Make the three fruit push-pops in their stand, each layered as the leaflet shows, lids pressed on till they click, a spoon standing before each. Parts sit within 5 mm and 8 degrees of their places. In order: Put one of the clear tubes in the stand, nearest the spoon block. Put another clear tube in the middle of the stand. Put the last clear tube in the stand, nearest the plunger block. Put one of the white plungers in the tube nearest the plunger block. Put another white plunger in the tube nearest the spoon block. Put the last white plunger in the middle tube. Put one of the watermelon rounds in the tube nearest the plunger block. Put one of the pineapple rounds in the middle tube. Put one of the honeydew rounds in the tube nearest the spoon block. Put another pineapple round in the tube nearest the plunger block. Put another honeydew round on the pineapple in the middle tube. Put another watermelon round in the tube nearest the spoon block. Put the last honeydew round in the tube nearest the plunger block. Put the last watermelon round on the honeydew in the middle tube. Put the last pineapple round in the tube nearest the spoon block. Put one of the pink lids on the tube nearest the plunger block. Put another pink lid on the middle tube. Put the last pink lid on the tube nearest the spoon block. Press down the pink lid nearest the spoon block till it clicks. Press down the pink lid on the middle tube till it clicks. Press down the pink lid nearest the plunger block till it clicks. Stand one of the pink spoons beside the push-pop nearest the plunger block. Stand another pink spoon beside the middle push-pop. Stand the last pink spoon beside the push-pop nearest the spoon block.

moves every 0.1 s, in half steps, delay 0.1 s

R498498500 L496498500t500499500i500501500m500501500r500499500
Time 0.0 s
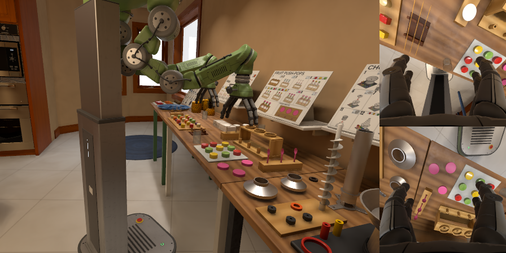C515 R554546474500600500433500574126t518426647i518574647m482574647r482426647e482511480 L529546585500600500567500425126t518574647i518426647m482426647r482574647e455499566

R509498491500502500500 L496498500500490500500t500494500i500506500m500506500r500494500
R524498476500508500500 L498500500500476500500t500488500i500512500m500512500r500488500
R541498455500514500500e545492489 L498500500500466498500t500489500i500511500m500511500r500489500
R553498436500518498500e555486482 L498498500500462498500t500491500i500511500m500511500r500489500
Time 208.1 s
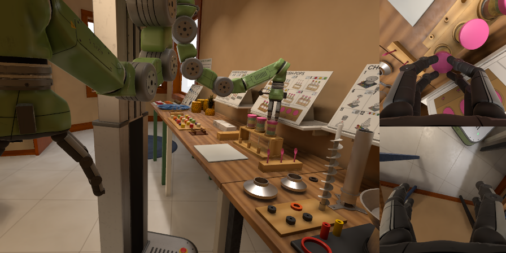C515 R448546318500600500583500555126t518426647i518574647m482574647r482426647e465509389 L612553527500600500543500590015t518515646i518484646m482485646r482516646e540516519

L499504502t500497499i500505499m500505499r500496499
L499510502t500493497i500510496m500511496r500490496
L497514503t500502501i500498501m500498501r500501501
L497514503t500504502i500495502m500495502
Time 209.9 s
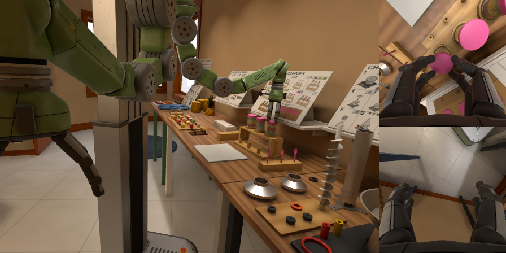C515 R449546318500600500583500555126t518426647i518574647m482574647r482426647e465509389 L611553528500600500543500590035t518526650i518475650m482475649r482523649e539516520

L463490582t500482494i500522492m500519493r500481493
L467504574t500491498i500511497m500510498r500492498
L481520549t500493498i500512496m500510497r500490497
L493526523t500502502i500497502m500497502r500503502
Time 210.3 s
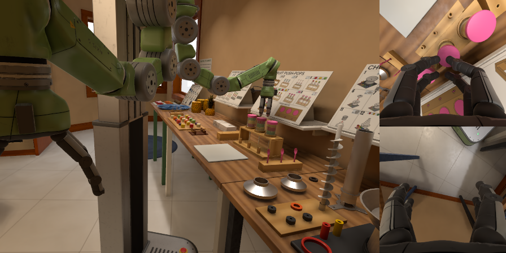C515 R448546318500600500583500555126t518426647i518574647m482574647r482426647e464508389 L605552544500600499543500590008t518512645i518489645m482487645r482511645e535515526

L498524509t500502501m500498501
L499518502m500497502
L497522500t500504501r500504501
L497526500t500505502i500496502r500505502
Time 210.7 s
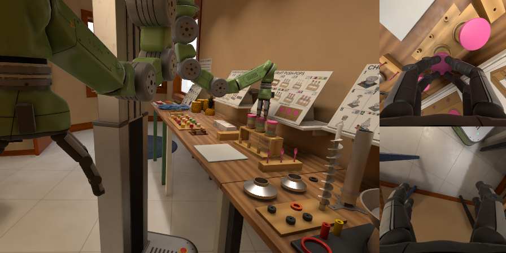C515 R448546318500600500583500555126t518426647i518574647m482574647r482426647e465508389 L604555547501600500543500590006t518511645i518489645m482488645r482511645e534518527

L497530500i500495502m500497502
L499530502t500505502i500494502r500505502
Lt500506503i500493503m500496503r500506502
hold
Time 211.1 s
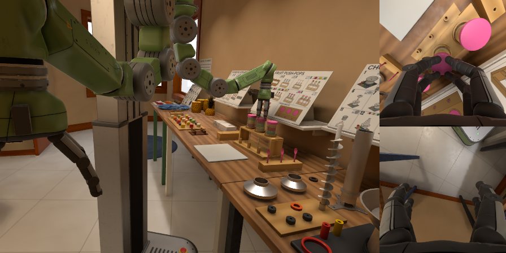C515 R448546318501600500583499555126t518426647i518574647m482574647r482426647e465509389 L604555547501600500543499590006t519511645i518489645m482488645r482511645e535518527

Lt500507503i500492503m500495503r500507502
Lt500508503i500491504r500507503e481480494
Lm500494503
Lt500509504i500490504r500507503
L499518502t500512504i500486504m500491503r500510503
L497496503t500513504i500485504m500490503r500511503
L493482517t500513503i500486503m500490503
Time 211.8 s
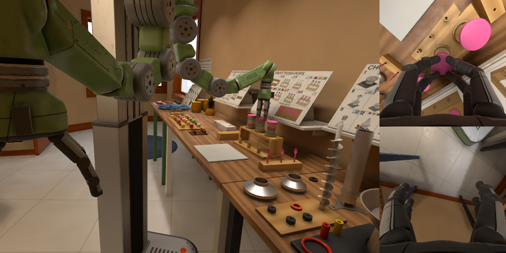C515 R448546318500600500583500555126t518426647i518574647m482574647r482426647e465509389 L604555547501600500543500590014t519515647i518485647m482486647r482516647e535518527

L483478544t500505501m500496501r500504501
L472482566t500492498i500507498m500507498r500493498
L464490580t500483495i500520494m500518494r500482494
L466504572t500492498i500510498m500506498r500493498
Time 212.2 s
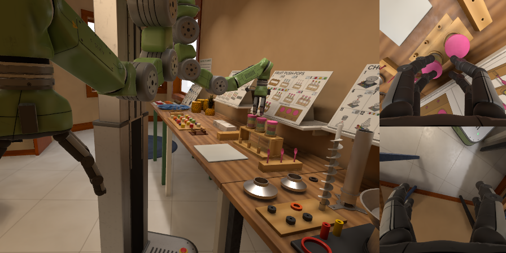C515 R449546318500600500583500555126t518426647i518574647m482574647r482426647e465508389 L600551557500600500543500590024t519519648i518479648m482483647r482518648e533515530

L479518548t500493498i500509497m500509497r500491497
L492526525t500503501i500497502m500495502r500504502
L498524509
L499518502
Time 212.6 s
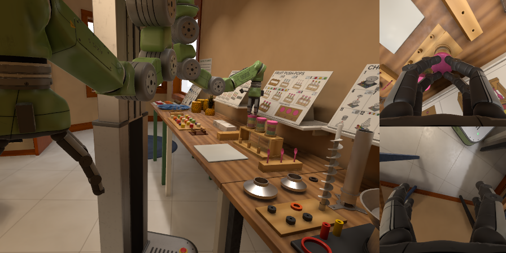C515 R448546318500600500583500555126t518426647i518574647m482574647r482426647e465508389 L597555566500600499543500590006t519510645i518488646m482490645r482510645e531516534

L497522500
L497528500t500504502m500495502r500505502
L497530500t500504502i500496502m500494502
L499532502t500505502i500495502m500493502r500506502
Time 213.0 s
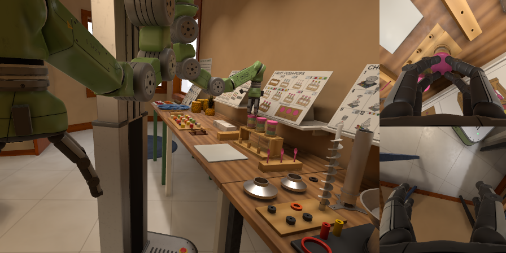C515 R448546318501600500583499555126t518426647i518574647m482574647r482426647e465509389 L597555566501600501543499590007t519512646i518489645m482490645r482511646e531517534

hold
Lt500506503i500495503m500492503r500507503
Lt500507503i500494503m500492503r500508503
Lt500508503m500491503
L497518500t500515503i500487503m500484503r500515503
L498496499t500521502i500481503m500478503r500522502
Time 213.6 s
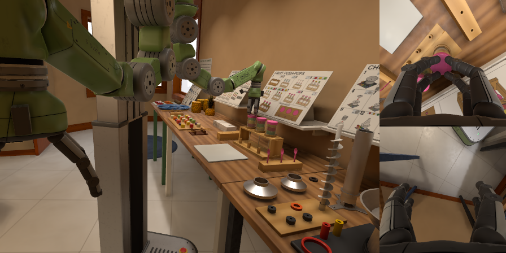C515 R448546318501600500583499555126t518426647i518574647m482574647r482426647e465509389 L597555567501600501543499590007t519511645i518488645m482489645r482511645e532517535

L499470486499496502500t500522502i500479503m500478502r500522502
L499444459500492500500t500507500i500487501m500485500r500514500
L494442431500488500500t500495499i500501499m500502499r500498499
L490460409498484499500t500492499i500507498m500509499r500492499
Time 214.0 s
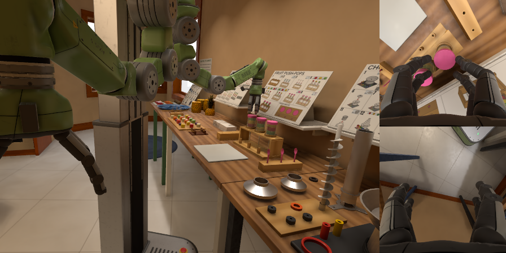C515 R449545319500600500583500555126t518426647i518574647m482574647r482426647e465509389 L597549563500600500540500592048t518532648i518468648m482466648r482533648e531514533

L491480399500482500500
L493498396499482502500m500506500r500495500
L493510398499480502500t500499500i500502500m500503500
L494518401497480500500
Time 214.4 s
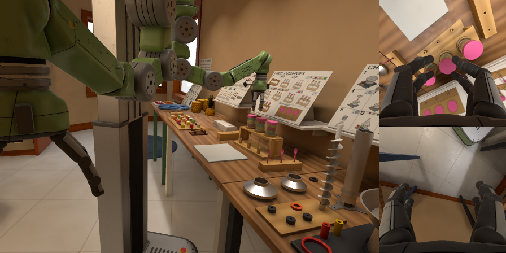C515 R448546318500600500583500555126t518426647i518574647m482574647r482426647e465509389 L595544542500600501528499596034t518525647i518475646m482475647r482525647e526510523

L491524401497478500500
L488526402497478500500
L488528402497478500500
L488532402499478502500
